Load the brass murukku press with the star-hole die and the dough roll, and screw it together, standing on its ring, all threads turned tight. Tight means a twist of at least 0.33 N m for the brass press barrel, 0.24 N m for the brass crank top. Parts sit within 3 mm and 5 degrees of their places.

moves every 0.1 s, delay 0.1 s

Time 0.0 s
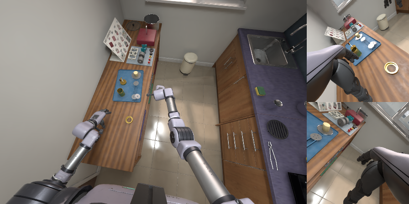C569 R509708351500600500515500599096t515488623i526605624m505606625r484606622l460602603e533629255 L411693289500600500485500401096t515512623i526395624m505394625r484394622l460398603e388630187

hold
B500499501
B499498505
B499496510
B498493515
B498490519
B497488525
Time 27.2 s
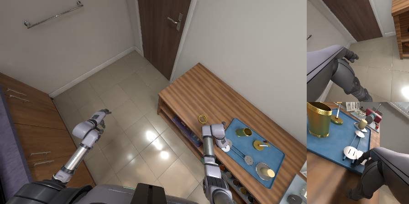C569 R628715254509599507564500423047t515504624i524588625m505544574r489540566l473537560e574650197 L412693289500600500484500401096t515512623i526395624m505394625r484394622l460398603e389629188

R502486498501500499500
R506487488503500498500
R511488478505500496500
R516490467507500495500
R519492462508500494500
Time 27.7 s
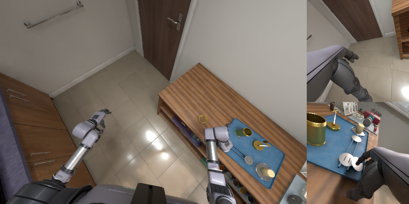C569 R633708245515598515564502423047t515504624i524588625m505544574r489540566l473537560e579647183 L412693289500600500484500401096t515512623i526395624m505394625r484394622l460398603e389629187

R516496467507500495500
R511499477506500496500
R506500489504500498500
hold
hold
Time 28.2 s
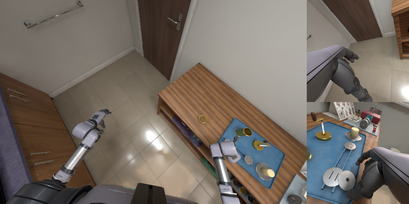C569 R638707235521595523564505424048t515504624i524588625m505544574r489540566l473537560e585640169 L412693289500600500484500401096t515512623i526395624m505394625r484394622l460398603e389629188

hold
R501505501496496502500
R503511503492493504500
R504516506492494504500
R505519507493495503500
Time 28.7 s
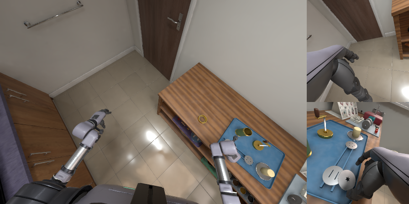C569 R639710236516597517569502428048t515504624i524588625m505544574r489540566l473538560e585642174 L412693289500600500484500401096t515512623i526395624m505394625r484394622l460398603e389629188

R504517505
R502513504
R501507502
hold
hold
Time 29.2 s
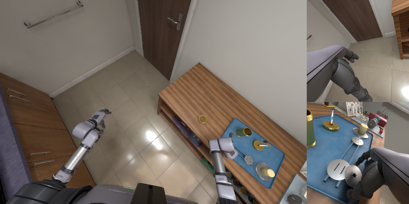C569 R641717238513598513571500430048t515504624i524588625m505544574r489540566l473537560e583644179 L412693289500600500484500401096t515512623i526395624m505394625r484394622l460398603e389629188

R500500500500499500500t500503500i500497500
R501501500t500506500i500494500
Rt500509500i500494500
R500500500t500505500i500494500
Rt500499500i500495500
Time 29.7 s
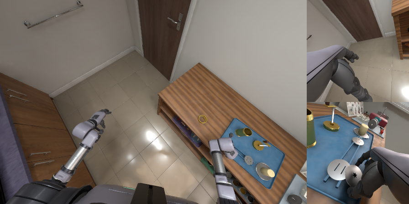C569 R641717238513598513572500431038t515510624i524583625m505544574r489540566l473537560e583644179 L412693289500600500484500401096t515512623i526395624m505394625r484394622l460398603e389629188

Rt500502500m500500499r500500499l500500499
Rt500504500i500497500m500500497r500500497l500500498
Rt500506500l500500497
Ri500497500m500500497r500500497
Rt501505500m500500498r500501498l500501498
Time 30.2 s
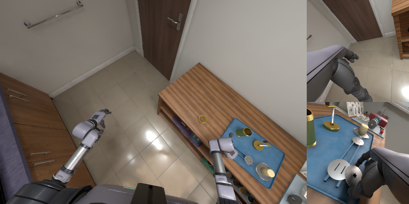C569 R641717238513598514572500431038t515510624i524582626m505544570r489540562l473538556e583644179 L412693289500600500484500401096t515512623i526395624m505394625r484394622l460398603e389629188

Rt501504500m500500498r500501498
R501498500
R501497501
R501494501
R501490502
R499485505499499501500
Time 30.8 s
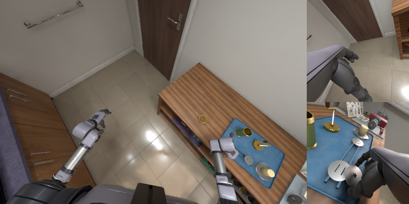C569 R641714239513598514572500431038t515510624i524582626m505544569r489541561l473538556e584644178 L412693289500600500484500401096t515512623i526395624m505394625r484394622l460398603e389629188

R496482510498498502500
R487482524496496503500
R479485537494494504500
R473489547494494505500
R471493551494494504500
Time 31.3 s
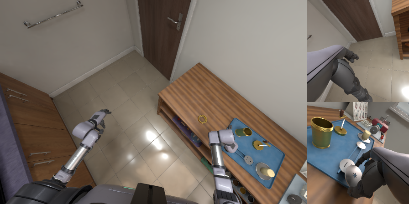C569 R632706253506600506577499437038t515510624i524582626m505544569r489541561l473538556e579648191 L412693289500600500484500401096t515512623i526395624m505394625r484394622l460398603e389629188

R469495552493493504500
R469498552493493504500
R470500552494493504500
R470502552494493503500
R471505550494493503500
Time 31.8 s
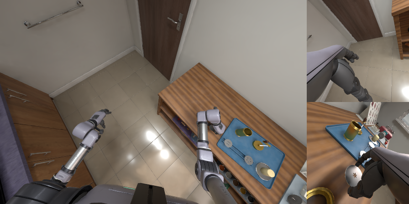C569 R616705281499600494585498448038t515510624i524582626m505544569r489541561l473538556e564648222 L412693289500600500484500401096t515512623i526395624m505394625r484394622l460398603e389629187

R473509545494494503500
R483512529495495502500
R491513515497496502500
R497509503
R500503500500500500500
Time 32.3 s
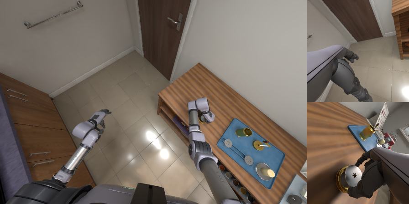C569 R607711295496599485589497455038t515510624i524582626m505544569r489541561l473538556e559642239 L412693289500600500484500401096t515512623i526395624m505394625r484394622l460398603e389629187

hold
hold
R500501500
R500503500
R500504500
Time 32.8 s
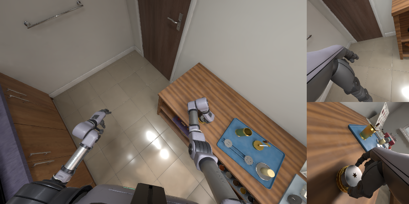C569 R607711295496599485589497455038t515510624i524582626m505544569r489541561l473538556e559641240 L412693289500600500484500401096t515512623i526395624m505394625r484394622l460398603e389629188

R500505500
R500505500
R500503500
hold
hold
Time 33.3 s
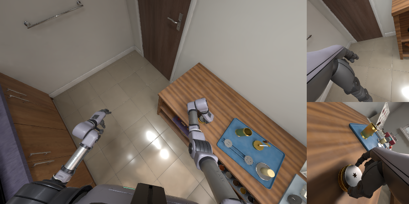C569 R607713295496599486589497455038t515510624i524582626m505544569r489541561l473538556e559641241 L412693289500600500484500401096t515512623i526395624m505394625r484394622l460398603e389629188

R500501500t501503500i500497500
Rt500501500i500499500
Rt500499500i500501500
R500499500
R500496500t500499500i500501500
R500493500t500498500i500502500m500500501
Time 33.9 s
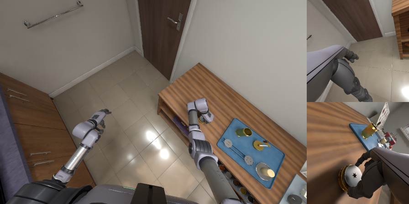C569 R607713295496599485589497455040t515509624i524583626m505544569r489541561l473538556e559641240 L412693289500600500484500401096t515512623i526395624m505394625r484394622l460398603e389629188

R500488500t500495500i501506500m500500503r500499502l500499502
R500482500t500496500m500500504r500499504l500499503
R500478500
R500479500m500500502l500500502
R500488500r500500501
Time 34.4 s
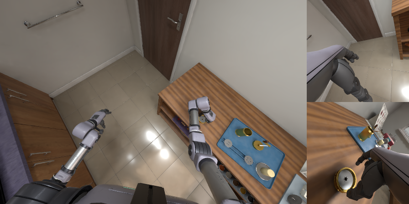C569 R607703295496599486589497455047t515504624i524589626m505544573r489540565l473538559e559643237 L412693289500600500484500401096t515512623i526395624m505394625r484394622l460398603e389629188

R500496500
hold
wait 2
Rt500498501i500502501m500500505
Rt500493501i501508501m500505523
Rt500488500i501512500m500528544
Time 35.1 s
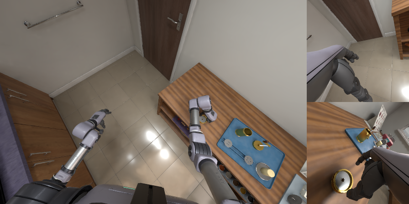C569 R607702295496599485589497455050t515502625i524591626m505543578r489540566l473538559e559643237 L412693289500600500484500401096t515512623i526395624m505394625r484394622l460398603e389629188

Rt500487498i501510499m500551543
Ri501508498m500554525
Rm500533506
Rm500516499
Rm500506499
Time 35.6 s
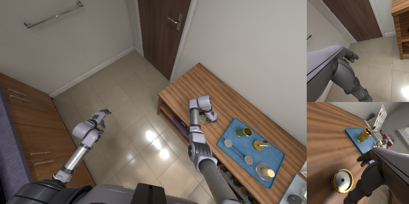C569 R607702295496599485589497455096t515488623i526605624m505602626r489540566l473538559e559643237 L412693289500600500484500401096t515512623i526395624m505394625r484394622l460398603e389629188

hold
R501499499500499500500t500506501i500498500m500497500
R506494494500498500500t500509501i500495501m500493500
R513490487501498500500t500511501i499493501m500491500
R524489475502497500500t500511500i499491500m500490500
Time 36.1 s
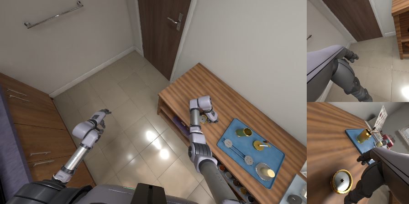C569 R609700294496599486590497457091t515495624i526602625m505601625r489540566l473538559e560644234 L412693289500600500484500401096t515512623i526395624m505394625r484394622l460398603e389629188

R534490466502496499500t500511500i499490500m500490500
R539492460501496499500t500505500i499490500m500489500
R540494460501497500500t500505500i499494500m500495500
R541495459502497500500i500495500m500495500
R541496459502497500500t500503500i500499500m500499500
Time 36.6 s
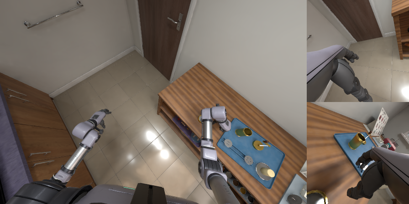C569 R628696274498599489593498463065t515508624i524587625m505587625r489540566l473538559e577648210 L412693289500600500484500401096t515512623i526395624m505394625r484394622l460398603e389629188

R540497459501497500500t500505500i500499500m500498500r500500498l500500498
R541497459501497499500t500500501m500499500r500500501l500499500
R541498460502497499500t500503500i500497500m500498500r500500499l500500499
R541498459502496500500t500499500m500499500r500500501l500500501
R541498458501497500500
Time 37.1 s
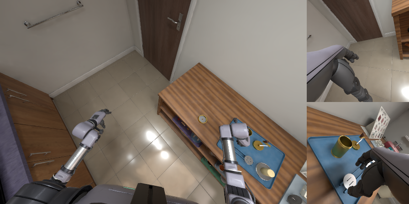C569 R651695252499600492595498469058t515511625i524585625m505584625r489540565l473537559e600636184 L412693289500600500484500401096t515512623i526395624m505394625r484394622l460398603e388629188

R542499458501497500500
R541500459502497500500
R540500460502497500500t500499500
R541500458502497500500
R541501459502497500500
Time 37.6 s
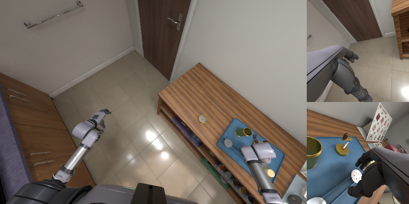C569 R673695229499600495597499474059t515510625i524584625m505584625r489540566l473537559e620609168 L412693289500600500484500401096t515512623i526395624m505394625r484394622l460398603e389629188

R542502459502496499500
R540503460502496499500
R539505460502497500500
R536506463502497500500
R527507472501496500500
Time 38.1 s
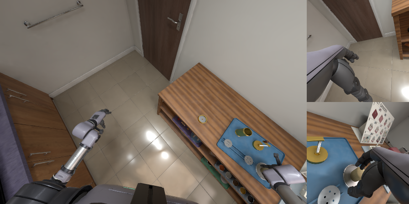C569 R696697207499600499598500481059t515510625i524584625m505584625r489540566l473537559e625597166 L412693289500600500484500401096t515512623i526395624m505394625r484394622l460398603e389629188

R517508482501497499500
R507506493
R501503498
R500501500500500500500
hold
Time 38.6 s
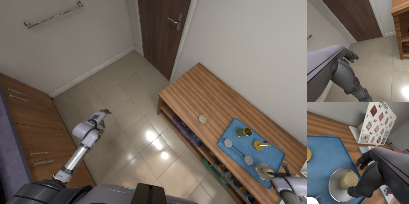C569 R702699200500600500599500484059t515510625i524584625m505584625r489540566l473537559e623602165 L412693289500600500484500401096t515512623i526395624m505394625r484394622l460398603e389629188

hold
R500509500
R500518500
R498520500
R499517501
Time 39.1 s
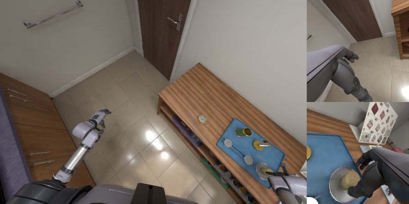C569 R702704200499600500599501484059t515510625i524584625m505584625r489540566l473537559e619611168 L412693289500600500484500401096t515512623i526395624m505394625r484394622l460398603e389629188

R501509500
R500503500
hold
hold
Rt500501500i500498500m500498500
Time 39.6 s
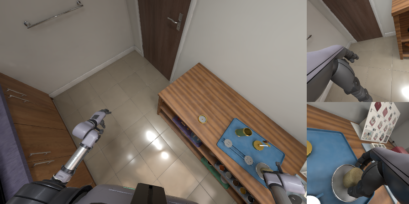C569 R702708200500600500599500484059t515510625i524584625m505584625r489540566l473537559e617614170 L412693289500600500484500401096t515512623i526395624m505394625r484394622l460398603e389629188

R500500500500499500500t500504500i500495500m500495500
Rt500505500
Ri500495500m500495500
Rt500504500i500495500m500495500
Rt500504500i500495500m500495500
Rt500504500i500495500m500495500
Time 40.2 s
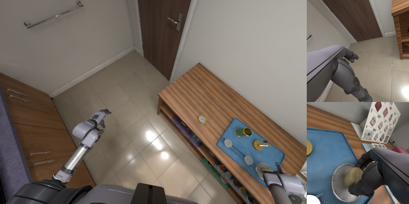C569 R702708200500600500599500485044t515516625i523575625m505576625r489540566l473537559e617614169 L412693289500600500484500401096t515512623i526395624m505394625r484394622l460398603e389629188

Rt500499500i500495500m500495500
Rt500501500i500499500m500499500
Rt500507499i500499499m500499499r500500499l500500499
Rt501509499r500500497l500500497
R500499500i500497500m500498500
R500492500m500497499r500500497l500500497
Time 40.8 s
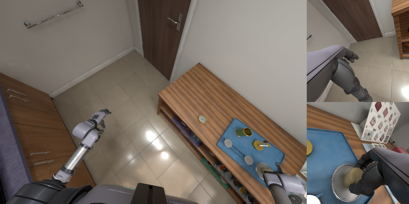C569 R702708200500600500599500485041t515518624i523574625m505574625r489540564l473537557e617614169 L412693289500600500484500401096t515512623i526395624m505394625r484394622l460398603e389629188

R499484502500501500500i500495499m500496499r500500497l500500498
R492482510i500495499m500496499l500501498
R482486519t500506499r500501498
R470489530
R463491537i500497500r500501498l500501499
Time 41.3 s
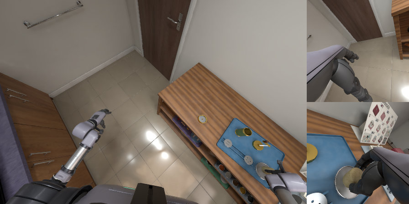C569 R696701206500600500599500484039t515518624i523572625m505573625r489541560l473538554e622602165 L412693289500600500484500401096t515512623i526395624m505394625r484394622l460398603e389629188

R460493541
R459494542
R458496543
R458497543
R459498542
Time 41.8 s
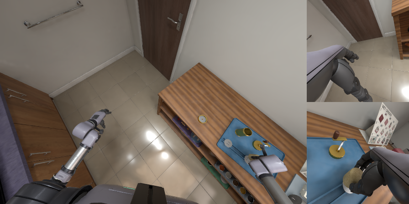C569 R674697229500600500599500484038t515519624i523572625m505572625r488541558l473539554e618612166 L412693289500600500484500401096t515512623i526395624m505394625r484394622l460398603e389629187

R460498541t501506499i500496499
R458499543
R458499543
R460500541
R461500541
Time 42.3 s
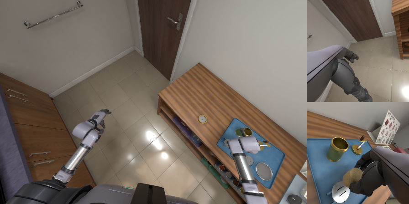C569 R651696252500600500599500484037t515519624i523572625m505572625r488541558l473539554e598637180 L412693289500600500484500401096t515512623i526395624m505394625r484394622l460398603e389629187

R459501542
R458502542
R459502542
R460502541
R460503541
